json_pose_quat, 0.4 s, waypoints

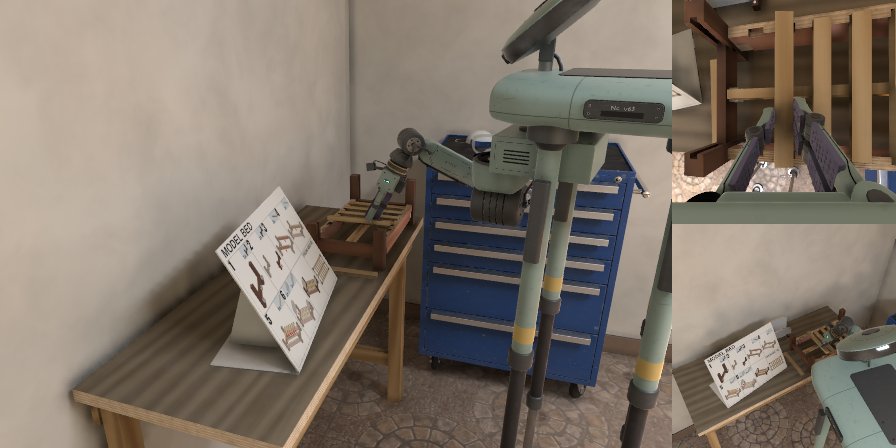R 627 -101 119, 37 24 -90, 21 -96 -17, 23. Base. Camera -106 1187 660, 52 -77 -36, -83 -55 -2
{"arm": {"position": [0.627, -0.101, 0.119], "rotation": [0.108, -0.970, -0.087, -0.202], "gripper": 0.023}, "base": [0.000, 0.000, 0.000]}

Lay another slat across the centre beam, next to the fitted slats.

{"arm": {"position": [0.627, -0.101, 0.106], "gripper": 0.000}}
